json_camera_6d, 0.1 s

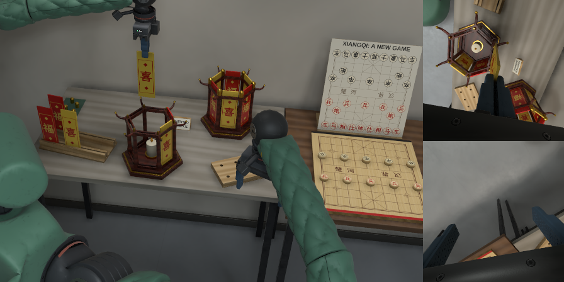R 127 133 1369, -4 78 62, -86 -35 38, 110. L -213 -284 1708, -5 78 62, 16 -61 78, 3. Base. Camera 1256, 4 -78 -63
{"right": {"position": [0.127, 0.133, 1.369], "rotation": [-0.510, 0.520, -0.685, -0.859, -0.345, 0.377], "gripper": 0.110}, "left": {"position": [-0.213, -0.284, 1.708], "rotation": [-0.986, -0.139, 0.091, 0.157, -0.612, 0.775], "gripper": 0.003}, "base": [0.000, 0.000, 0.000]}

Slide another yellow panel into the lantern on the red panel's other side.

{"right": {"position": [0.127, 0.133, 1.369], "rotation": [-0.510, 0.520, -0.685, -0.859, -0.346, 0.377], "gripper": 0.110}, "left": {"position": [-0.188, -0.264, 1.720], "rotation": [-0.987, -0.135, 0.082, 0.149, -0.617, 0.773], "gripper": 0.000}, "base": [0.000, 0.000, 0.000]}
